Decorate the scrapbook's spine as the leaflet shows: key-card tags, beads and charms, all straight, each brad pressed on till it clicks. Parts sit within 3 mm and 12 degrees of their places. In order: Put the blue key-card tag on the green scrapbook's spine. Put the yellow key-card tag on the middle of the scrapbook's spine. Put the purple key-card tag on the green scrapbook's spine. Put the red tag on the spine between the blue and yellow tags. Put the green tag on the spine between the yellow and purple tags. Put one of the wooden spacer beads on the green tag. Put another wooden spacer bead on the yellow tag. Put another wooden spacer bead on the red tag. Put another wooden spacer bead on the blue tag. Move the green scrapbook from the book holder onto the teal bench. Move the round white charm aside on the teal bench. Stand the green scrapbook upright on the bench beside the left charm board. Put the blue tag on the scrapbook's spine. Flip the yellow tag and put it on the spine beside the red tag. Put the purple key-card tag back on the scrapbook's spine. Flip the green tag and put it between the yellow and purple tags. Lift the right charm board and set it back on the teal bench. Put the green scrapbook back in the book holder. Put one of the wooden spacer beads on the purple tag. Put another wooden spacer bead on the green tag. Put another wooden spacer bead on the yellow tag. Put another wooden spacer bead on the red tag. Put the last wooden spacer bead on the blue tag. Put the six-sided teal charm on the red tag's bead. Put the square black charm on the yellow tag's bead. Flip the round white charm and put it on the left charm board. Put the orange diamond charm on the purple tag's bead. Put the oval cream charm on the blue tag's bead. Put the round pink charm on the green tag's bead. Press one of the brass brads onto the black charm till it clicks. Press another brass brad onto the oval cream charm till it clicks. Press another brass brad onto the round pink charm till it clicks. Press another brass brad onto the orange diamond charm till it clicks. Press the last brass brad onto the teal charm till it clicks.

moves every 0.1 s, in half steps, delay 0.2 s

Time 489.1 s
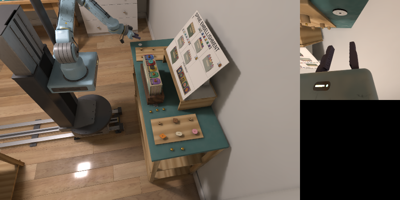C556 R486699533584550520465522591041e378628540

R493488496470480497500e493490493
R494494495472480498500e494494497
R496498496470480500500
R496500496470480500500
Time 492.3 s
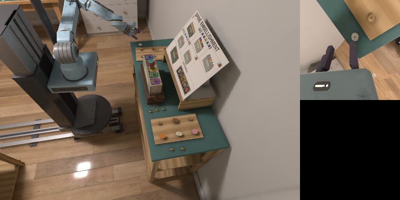C556 R485699525564575517471544415041e379645547

R507506495474474498500
R505506494476474500500e509528508
R504508496476474500500
R505512494477474498500
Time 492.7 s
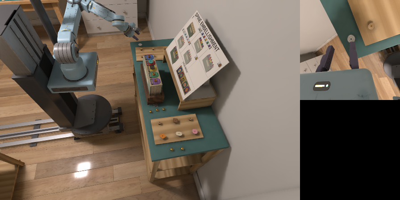C556 R486700524561578515490526404041e381650548

R504522496477474498500
R501530499479476500500
R500528500484482499500
R500520500490488499500
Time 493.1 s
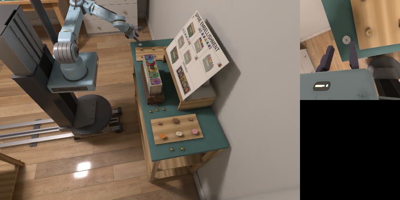C556 R487703523559580513510509401041e383657550

R500510500
hold
hold
hold
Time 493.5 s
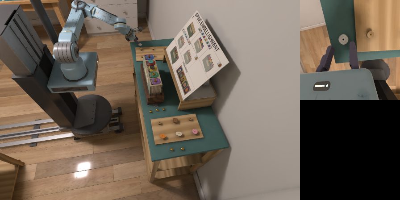C556 R487708523558581512519500402041e384662550

R512514505499500501500
R523528510e520524502
R523534510e520532502
R517528508
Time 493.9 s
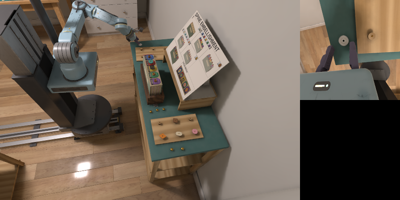C556 R489710523557581511519500402041e385662551

R509518505
R503510506
hold
hold
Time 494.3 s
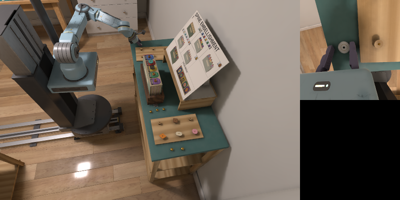C556 R492715525557581511519500402041e388668551

R500502503500500500485
hold
hold
R500502500
R501500499500500500494
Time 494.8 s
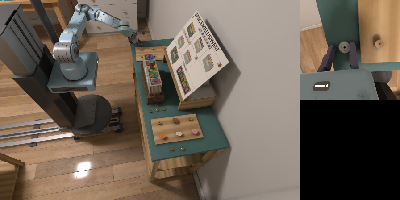C556 R492715525557581512519500402034e388668551

R501488499
R500472500
R499454499
R500444500e497468497
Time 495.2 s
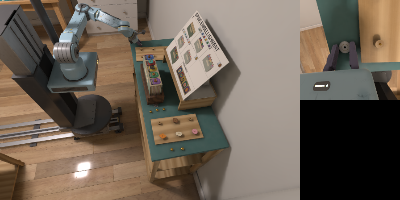C556 R492714525557581512519500402028e388667551

R500442500
R500454500
R500474500
R500496500
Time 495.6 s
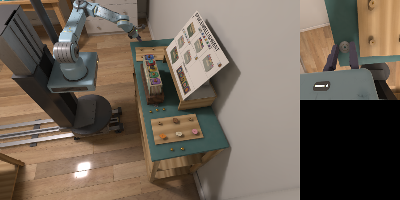C556 R492703525557581512519500402028e387660550

hold
hold
hold
R510502495500510500500
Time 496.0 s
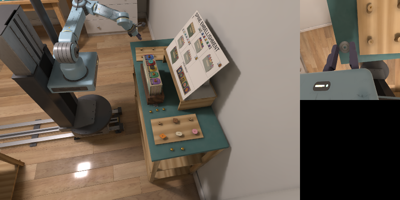C556 R492700525557581512519500402028e387657550

R519504488500520500500
R527508482500528500500
R532508477499534499500
R534506477499536499500e530522500
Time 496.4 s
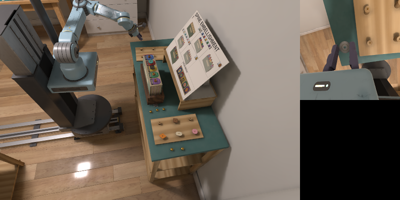C556 R494701524558581507512500401028e388658550

R536506476500536500500e533522500
R536508476500536500500
R534508477500538500500
R530508479500536500500
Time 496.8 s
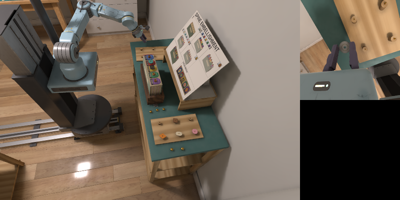C556 R502702519558581492486500401028e395662550

R526510480500534500500
R516512488499526499500
R504512496499518499500
R499508499
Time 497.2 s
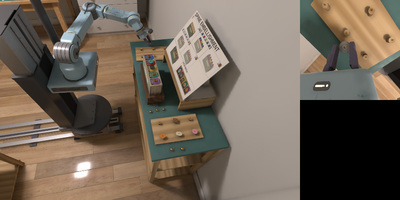C556 R508704514553581476459500409028e403664549

R500502500
hold
hold
R516500488
R530500479e534502493
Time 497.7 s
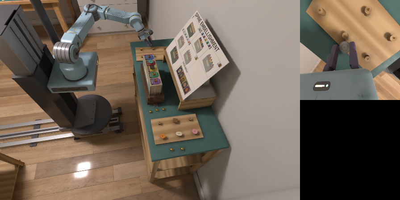C556 R509706514552581471452500412028e404666549

R530504479501500501500e534508493
R519508488e524508495
R511510494e514504497
R504510498
